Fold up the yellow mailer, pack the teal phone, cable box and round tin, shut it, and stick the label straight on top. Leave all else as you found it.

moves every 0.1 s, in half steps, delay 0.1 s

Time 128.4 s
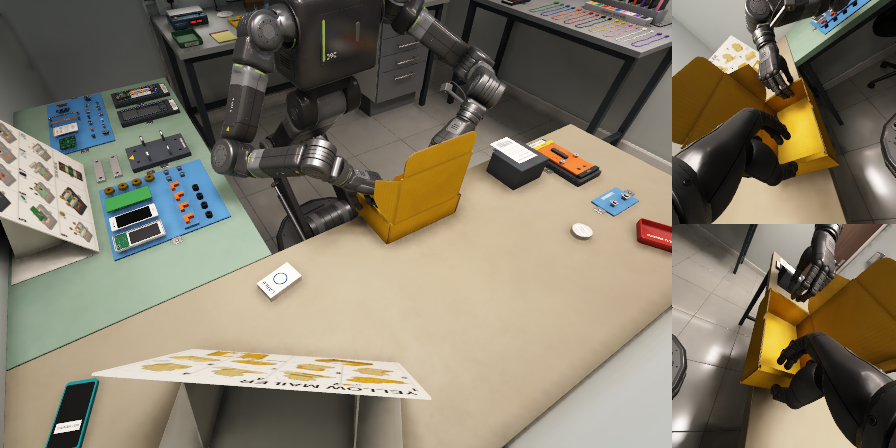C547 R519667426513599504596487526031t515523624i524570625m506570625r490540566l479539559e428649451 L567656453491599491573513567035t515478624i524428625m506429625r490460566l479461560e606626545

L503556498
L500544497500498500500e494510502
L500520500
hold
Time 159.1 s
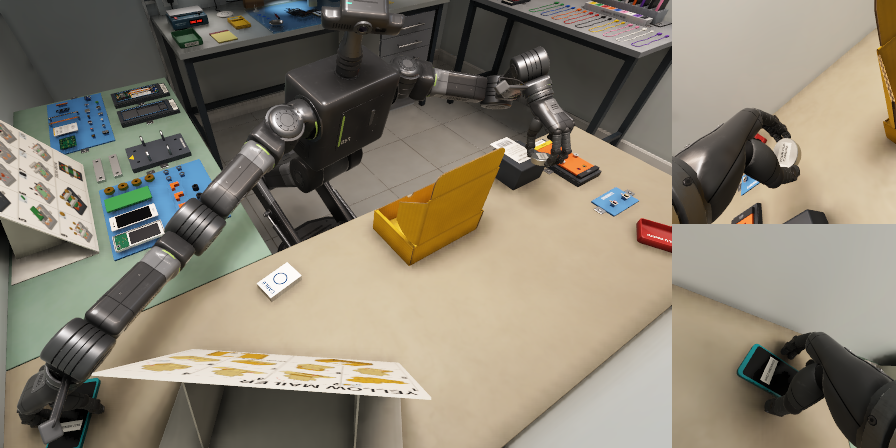C547 R380678299499600500402499482075t515501625i524590626m507592625r490540566l479539559e425641380 L627638440509598482456521587043t516485625i524428625m507426625r490458556l478458551e626642532

Rt500504500i500496500
Ri500496500m499495500
Ri500496500m499495501
Rt500505500i500496500
Ri500496500m500495500
Rt500505500i500496500
Rt500505500i500495500m500495500
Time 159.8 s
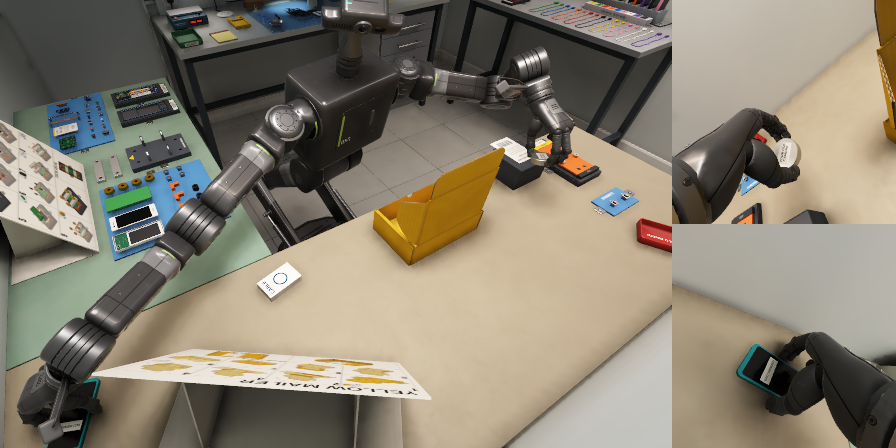C547 R380678299499600500402499483066t515504624i524584626m506586625r490540566l479539559e425641380 L627638440509598482456521587043t516485625i524428625m507426625r490458556l478458551e626642532

Rt500506500m500495500
Rm500495500
Rt500506500i500495500m500495500
Rm500495500
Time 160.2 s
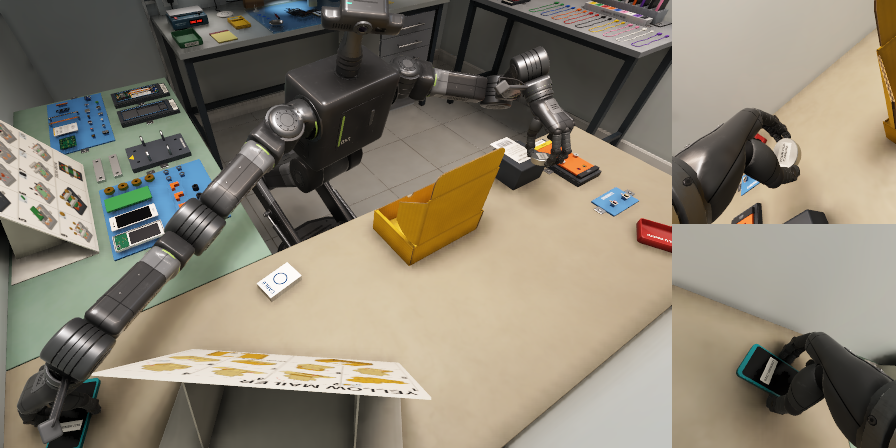C547 R380678299499600499402499483060t514507624i524583626m506581625r490540566l479539559e425641380 L627638440509598482456521587043t516485625i524428625m507426625r490458556l478458551e626642532

Rt501506500m500495500
Rt501506500m500495500
Rt501501500i499495499m500501500
hold
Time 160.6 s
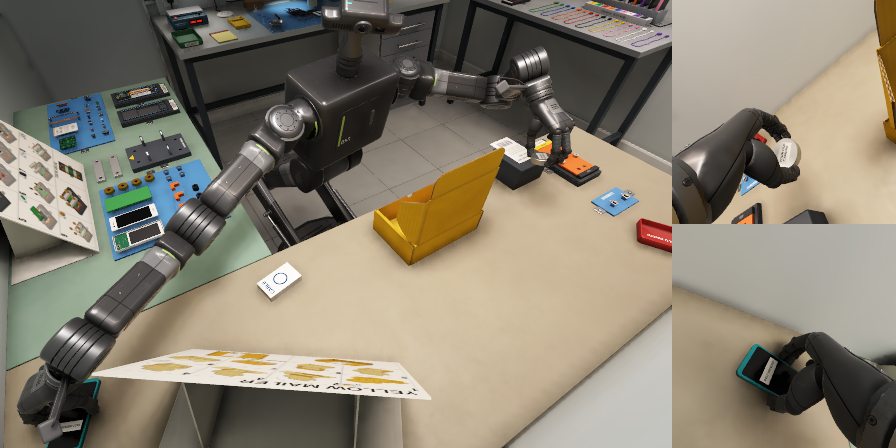C547 R380678299499600499402499483056t515508624i524580625m506579625r490540566l479539559e425641380 L627638440509598482456521587043t516485625i524428625m507426625r490458556l478458551e626642532

Ri500495500
Rt500506500i500499500m500498500r500500499
Rt501513500i500495500m500495500r500500497l500500498
Rt501519499i499492500m500491499
Rt501520498i499492499r500500497l501500497
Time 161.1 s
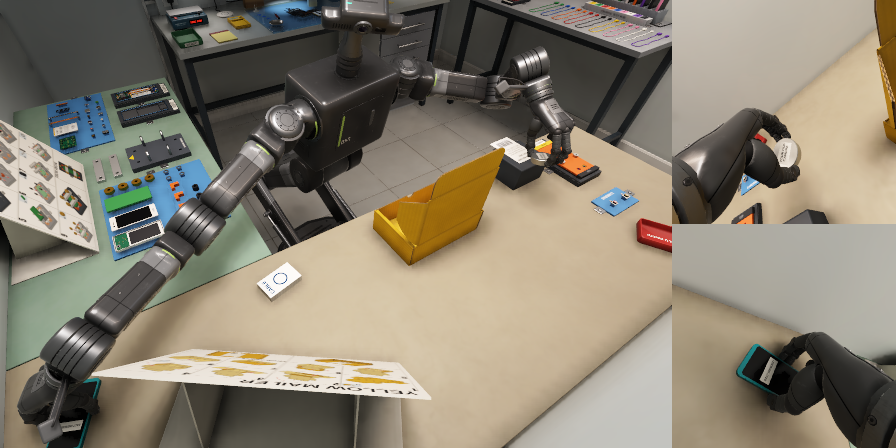C547 R380678299500600499402500483055t515509624i524579625m506579625r490540564l479539558e425641380 L627638440509598482456521587043t516485625i524428625m507426625r490458556l478458551e626642532

Ri499490499m500491498r500500497
Rt501519498r500500497l501501498
Rr500500497l500500498
R501504502
R501498502r500501497l500500498
R501494502
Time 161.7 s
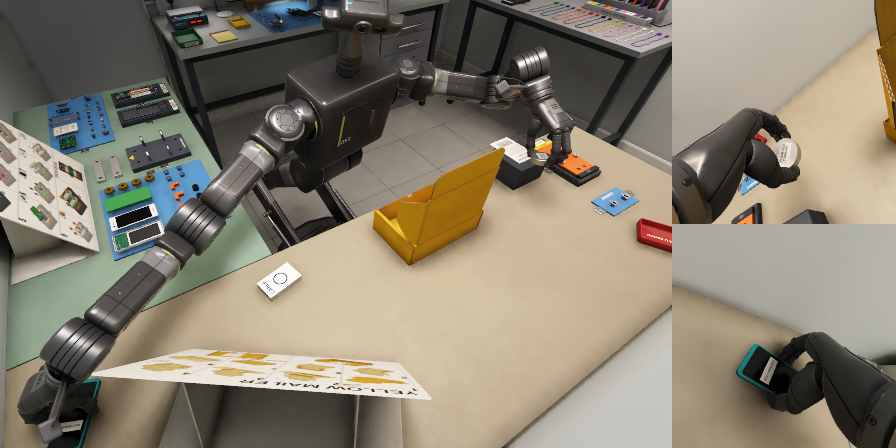C547 R380678299500600500402500483053t515510624i524579625m507578625r490540560l479540555e425641380 L627638440509598482456521587043t516485625i524428625m507426625r490458556l478458551e626642532

R502486503m499491498r500501498l500501498
R502468503
R501448504r500501498l500501498
R502428509498496501500
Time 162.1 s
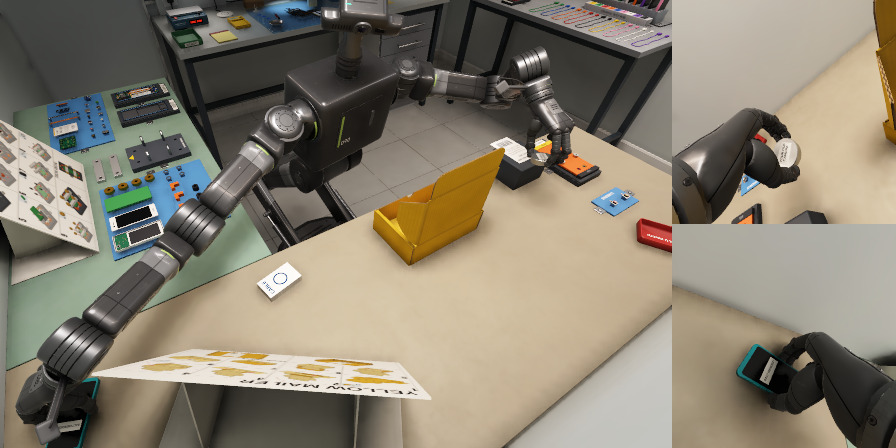C547 R381676299500600500402500483053t515510624i524578625m506578625r490541558l478540552e425640379 L626638439509598482456521587043t516485625i524428625m507426625r490458556l478458551e626642532

R504420515498492501500
R505438524498486501500r499502499l500501500
R509462528498482501500
R510474533500478503500e456530531
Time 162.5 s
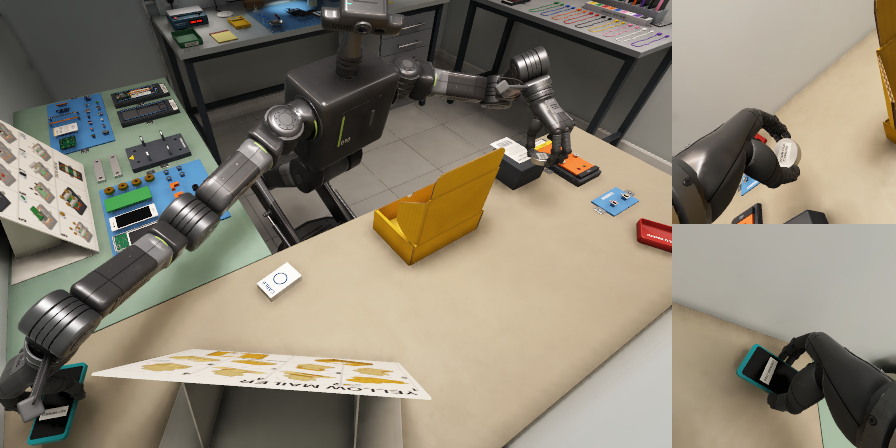C547 R381662301499600499403499477053t515510624i524578625m506578625r490542556l478541551e421638381 L627638440509598482456521587043t516485625i524428625m507426625r490458556l478458551e626642532

R511474532498478501500e467532530
R514474535498476501500e473536530
R517472545500470503500
R515468554500464503500
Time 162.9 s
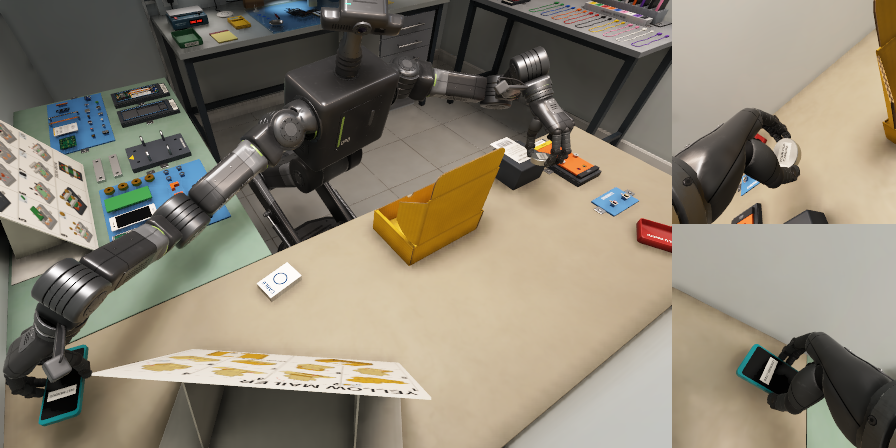C547 R384657307498600498408497462053t515510624i524578625m506578625r490543556l478542551e413645388 L626638440509598482456521587043t516485625i524428625m507426625r490458556l478458551e626642532

R517464562498458504500
R521460567496452505500
R521460567498454504500
R517464560498460504500
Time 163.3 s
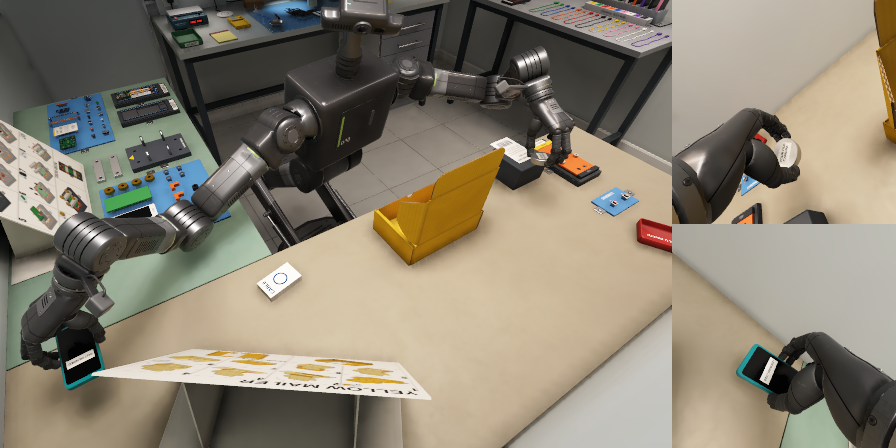C547 R388650319495600495423493436053t515510624i524578625m506578625r490543556l478542551e411657395 L627638440509598482456521587043t516485625i524428625m507426625r490458556l478458551e626642532

R513476540500472503500
hold
hold
R501496502 Li500507499m499507499r500499500
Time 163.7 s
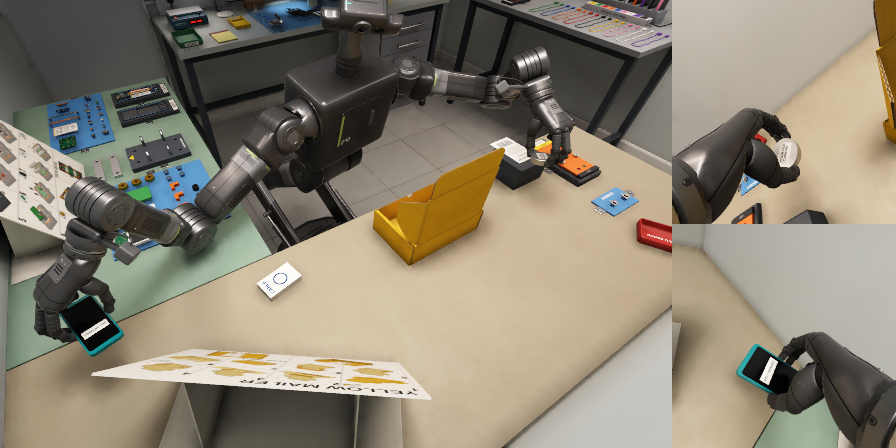C547 R390646327494600493438491422053t515510624i524578625m506578625r490543556l478542551e411661397 L626638440509598482456521587043t516485625i524428625m507426625r490458556l478458551e626642532

hold
L501500504
R501498502
Re499496508 L501500502e495492506
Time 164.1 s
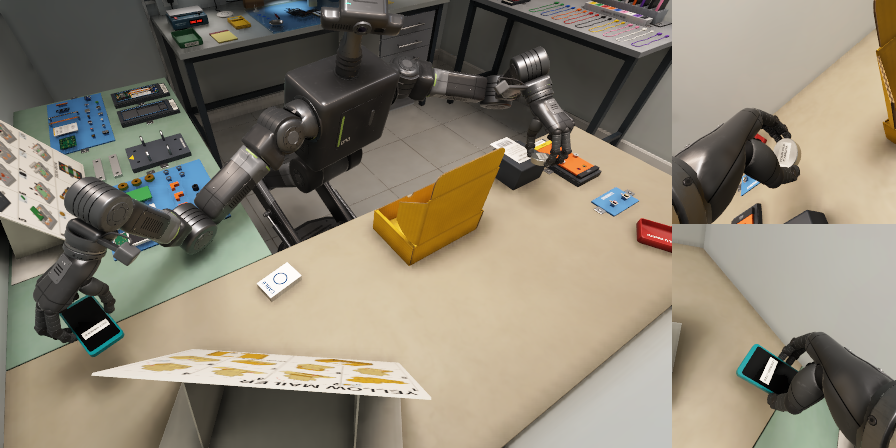C547 R390646327494600494438491422053t515510624i524578625m506578625r490543556l478542551e411661397 L627638440509598482456521587043t516485625i525429626m506426626r490457556l478458551e626642532

Re500492513 L501500502e490484513
Re500488517 Le486478518
Rt500519498e503490518 Le484478519
Re503486520 Le484474519
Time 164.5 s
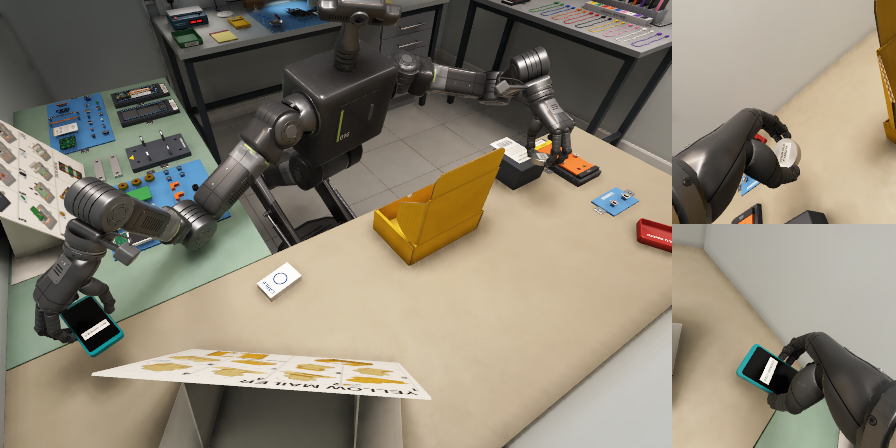C547 R390646327495600493438491422053t515510624i524578625m506578625r490543556l478542551e411658400 L627638440509598482456521587043t516485625i525429626m506426626r490457556l478458551e624638535

Re504484522 Le483472520
Re504484522 Le484472519
R500498503e506484521 L500500503e485472516
R500498503e504484519 L500500503e486474515
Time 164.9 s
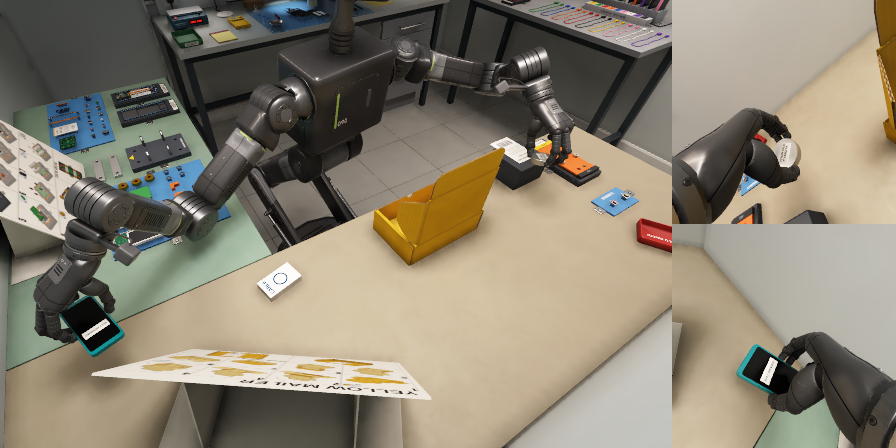C547 R390646327495600493438491422053t514510624i524578625m506578625r490543556l478542551e412655405 L627638440509598482456521587043t516485625i525429626m506426626r490457556l478458551e621632540

Re504486515 Le488478511
R501496502e503488510 L501498502e492482509
R501494502e503492508 Le495486506
Re501496504
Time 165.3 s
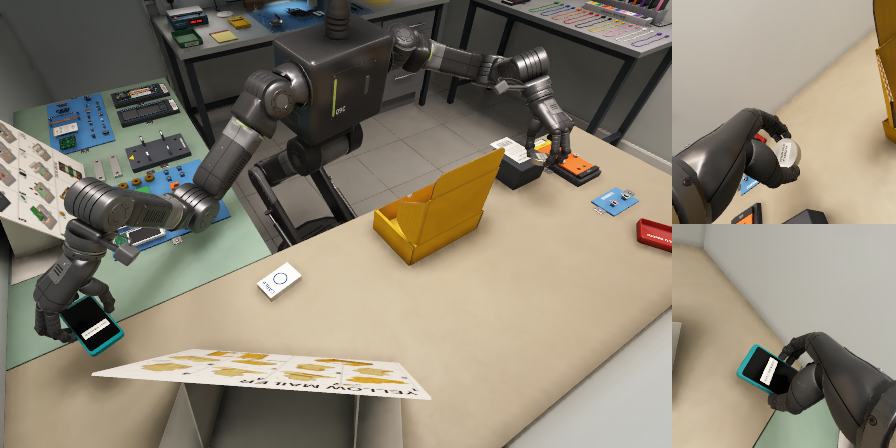C547 R390646327494600494438492422053t514510624i524578625m506578625r490543556l478542551e413653407 L626638440509598482456521587043t516485625i525429626m506426626r490457556l478458551e619629541

hold
hold
hold
hold
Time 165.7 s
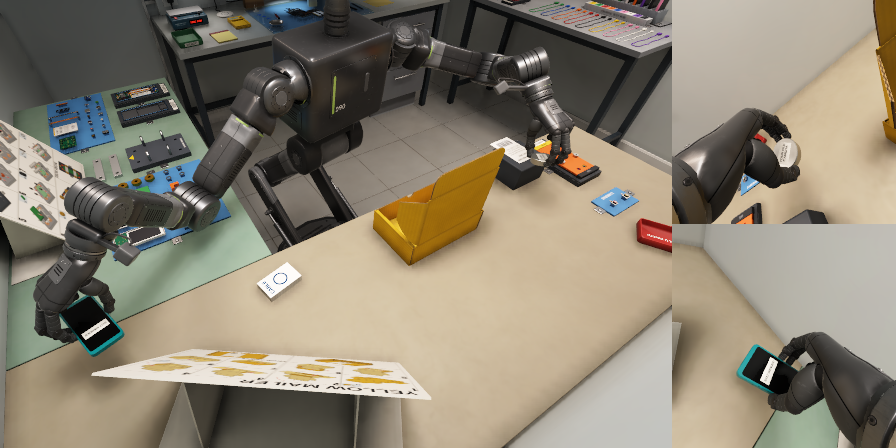C547 R390646327494600494438491422053t514510624i524578625m506578625r490543556l478542551e413652407 L626638440509598482456521587043t516485625i525429626m506426626r490457556l478458551e619628542

hold
B494502498
B481507494
B467512489
B456516486
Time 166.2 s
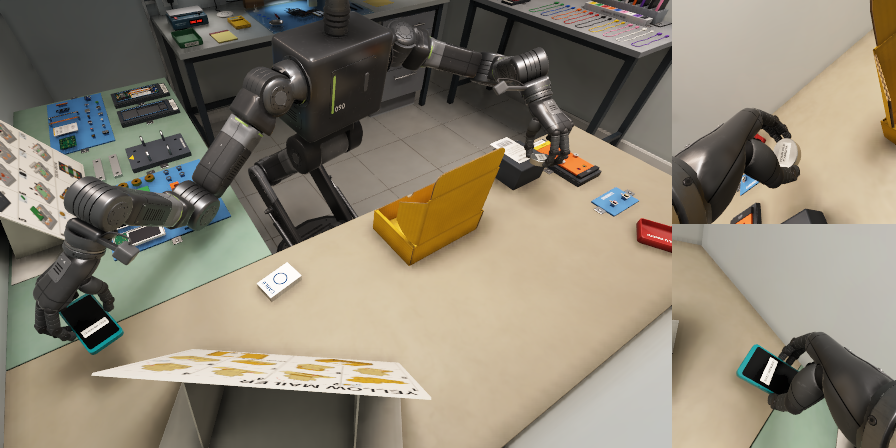C547 R388647329494600494438492422053t514510624i524578625m506578625r490543556l478542551e411652411 L625639440509598482457520588043t516485625i525429626m506426626r490457556l478458551e618628544

B452517485
B456515487
B468511490
B484506495
